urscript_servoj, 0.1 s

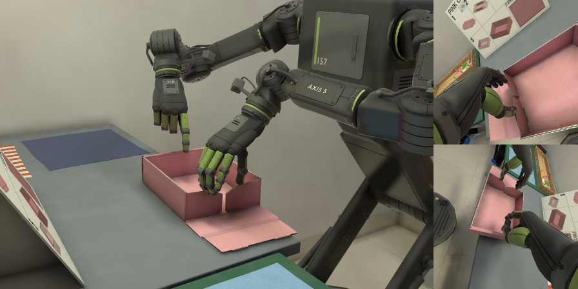R joints 53 43 -49 106 77 -82 -19, 450 -149 97, -5 -13 -99, 35 93 -14, 0, tips 33 78 95, 28 110 121, 5 41 64, -10 37 58, -22 37 55. L joints 67 35 -80 117 35 -88 80, 471 85 72, 1 -1 -100, -100 -2 -1, 63, tips 15 -8 124, 21 -86 125, 4 -87 125, -12 -89 121, -27 -91 109. Torso joints 372. Base. Camera 981 828 438, -53 -79 -31, -84 54 3
servoj([0.9261, 0.7489, -0.8485, 1.8537, 1.3424, -1.4391, -0.3233]) # right
rq_move(255) # right
set_thumb([0.033, 0.078, 0.095]) # right
set_index([0.028, 0.110, 0.121]) # right
set_middle([0.005, 0.041, 0.064]) # right
set_ring([-0.010, 0.037, 0.058]) # right
set_little([-0.022, 0.037, 0.055]) # right
servoj([1.1713, 0.6068, -1.4006, 2.0393, 0.6063, -1.5391, 1.3967]) # left
rq_move(88) # left
set_thumb([0.015, -0.008, 0.124]) # left
set_index([0.021, -0.086, 0.125]) # left
set_middle([0.004, -0.087, 0.125]) # left
set_ring([-0.012, -0.089, 0.121]) # left
set_little([-0.027, -0.091, 0.109]) # left
set_torso([0.372])
set_base([0.000, 0.000, 0.0000])

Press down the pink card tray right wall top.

servoj([0.9276, 0.7123, -0.8638, 1.8692, 1.2915, -1.4287, -0.2383]) # right
rq_move(254) # right
set_index([0.028, 0.110, 0.122]) # right
set_middle([0.005, 0.040, 0.065]) # right
set_ring([-0.010, 0.038, 0.058]) # right
set_little([-0.022, 0.038, 0.055]) # right
servoj([1.1655, 0.6062, -1.4061, 2.0348, 0.6042, -1.5350, 1.3963]) # left
rq_move(82) # left
set_thumb([0.015, -0.007, 0.125]) # left
set_index([0.021, -0.087, 0.125]) # left
set_middle([0.005, -0.086, 0.125]) # left
set_ring([-0.012, -0.088, 0.121]) # left
set_base([0.000, 0.000, 0.0002])
